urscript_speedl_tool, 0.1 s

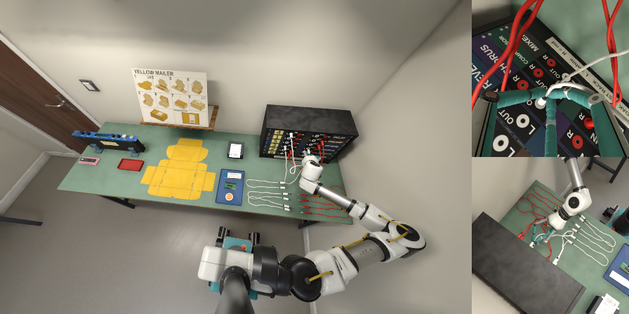R 464 872 523, 35 64 68, -93 34 16, 0, tips 0 -13 199, 3 -1 199, -2 3 200. Base. Camera 1863, 0 86 51, 100 1 0

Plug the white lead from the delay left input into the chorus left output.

speedl(in_tool([0.001, -0.001, -0.010, -0.06, -0.85, -0.04]), a=5)
rq_move(197)
set_thumb([0.000, 0.000, 0.000])
set_index([0.000, 0.000, 0.000])
set_middle([0.000, 0.000, 0.000])
set_base([0.000, 0.000, 0.00])
